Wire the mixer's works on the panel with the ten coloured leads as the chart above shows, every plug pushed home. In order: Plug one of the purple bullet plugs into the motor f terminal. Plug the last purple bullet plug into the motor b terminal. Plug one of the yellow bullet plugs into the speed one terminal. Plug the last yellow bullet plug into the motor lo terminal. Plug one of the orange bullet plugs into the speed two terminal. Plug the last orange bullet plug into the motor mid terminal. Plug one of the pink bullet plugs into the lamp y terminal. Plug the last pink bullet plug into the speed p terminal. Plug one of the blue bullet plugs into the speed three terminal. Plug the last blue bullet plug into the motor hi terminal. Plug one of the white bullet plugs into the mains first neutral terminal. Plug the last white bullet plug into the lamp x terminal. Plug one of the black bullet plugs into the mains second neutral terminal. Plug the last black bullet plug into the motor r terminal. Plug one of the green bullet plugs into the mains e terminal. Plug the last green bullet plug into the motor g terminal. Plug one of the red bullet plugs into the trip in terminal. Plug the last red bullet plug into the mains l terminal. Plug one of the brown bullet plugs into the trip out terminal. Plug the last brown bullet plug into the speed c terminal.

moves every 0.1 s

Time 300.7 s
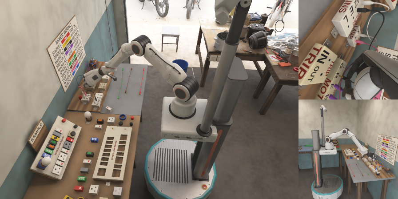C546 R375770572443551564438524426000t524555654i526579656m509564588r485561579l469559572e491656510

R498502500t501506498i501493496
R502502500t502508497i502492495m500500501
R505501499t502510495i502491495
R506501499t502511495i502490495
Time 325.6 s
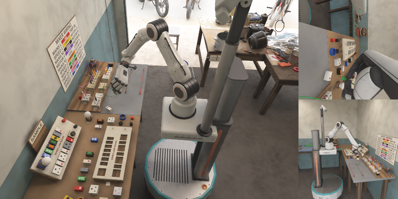C546 R436752518432569476534501406000t525553655i526578657m509564589r485561579l469559572e511634509

R461514527498489507500
R458514522498492506500
R453513516499496504500
R451514508500498502500
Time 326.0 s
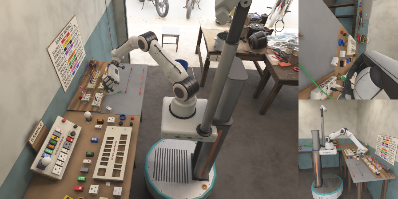C546 R418758528431561461550500413000t525553655i526578657m509564589r485561579l469559572e498658519

R453516499
R462518493
R477517493
R490511496
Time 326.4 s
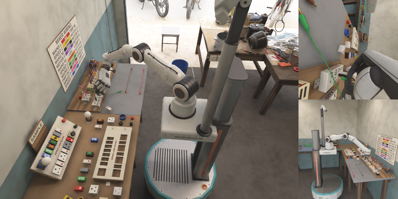C546 R399767528432561459551500414000t525553655i526578657m509564589r485561579l469559572e490675519

R497503498
R500499499501502501500t502514493i503487492
Rt501509495i502491495
Rt500507496i501493496
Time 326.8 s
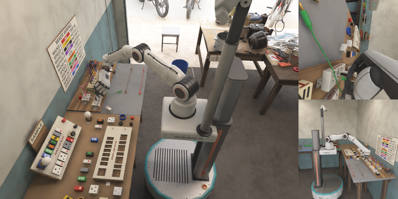C546 R399768528430560461550501413000t525553655i527578657m509564589r485561579l469559572e490674519

R500499499500500500500t500507496
R499500498
R497501496
R496502495
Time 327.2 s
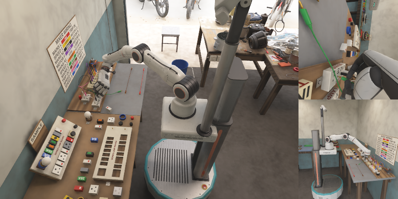C546 R398769527430560461550501413000t525553655i526578657m509564589r485561579l469559572e489675519

R496502495
R498501495
R499502496
R500502498
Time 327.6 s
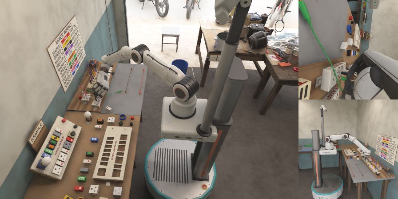C546 R396770526430560461550501413000t524553655i526577657m509564589r485561579l469559572e489676518

R501502500t501509496i502491495
R502502501t501510496i502490495
R503502502t501512495i502489494
R504501502t502513494i502487493
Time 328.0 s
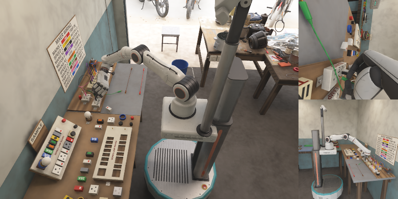C546 R396770526430560461550502413000t523553655i526578657m509564589r485561579l469559572e489676518

R505500502499500501500t503515493i503486492
R506501502498500501500t503515492i503484491
R506501502497500501500
R506500502496500501500i503485491
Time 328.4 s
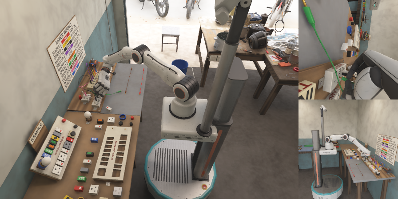C546 R398770527429558459550500413000t523553655i526578658m509564589r485561579l469559572e489677520

R505499502496500501500t503511494i503488493
R505499501497500500500t503513493i503487492
Rt503514493i503486491
Rt503515492i502485490
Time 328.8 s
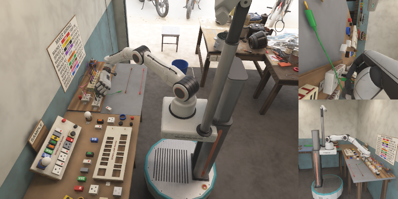C546 R399770528429556457550496413000t524553655i527578658m509564589r485561579l469559572e490679521

R501499500i502485491
Rt503511494i502488493
hold
Rt502507497i501492496
